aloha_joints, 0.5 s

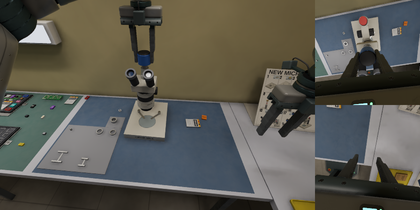R joints 111 66 -96 126 -76 96 -120, 461 -344 213, 0 0 -100, 0 -100 0, 60. L joints 117 20 -94 75 113 -101 54, 652 103 363, 0 0 -100, -3 -100 0, 48. Torso joints 601. Base. Camera 140 6 580, 75 7 -66, 9 -100 0
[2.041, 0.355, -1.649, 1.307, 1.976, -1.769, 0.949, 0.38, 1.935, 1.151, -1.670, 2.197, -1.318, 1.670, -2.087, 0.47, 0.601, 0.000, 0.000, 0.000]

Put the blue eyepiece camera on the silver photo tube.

[2.018, 0.366, -1.652, 1.341, 1.962, -1.746, 0.966, 0.50, 1.935, 1.151, -1.670, 2.197, -1.318, 1.670, -2.087, 0.47, 0.601, 0.000, 0.000, 0.000]
